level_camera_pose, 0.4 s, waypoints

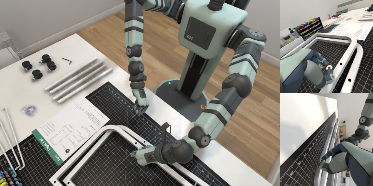R 6 671 368, -35 86 -38, 64 -8 -77, 3, tips 13 27 104, 13 48 105, 5 38 53, -9 36 47. L 16 673 199, -20 88 43, 91 1 41, 5, tips 15 -25 91, 15 -49 92, 5 -37 56, -9 -35 50. Camera 724, 2 81 58, 100 -3 0
R502668342465586462564492423003t500500500i500500500m500500500r500500500 L504668300480588543591501541005t500500500i500500500m500500500r500500500

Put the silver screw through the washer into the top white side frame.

R500658338488595470529475408000t501508498i501493497m500499500 L504668300480588543591501541000t500496499i501503499
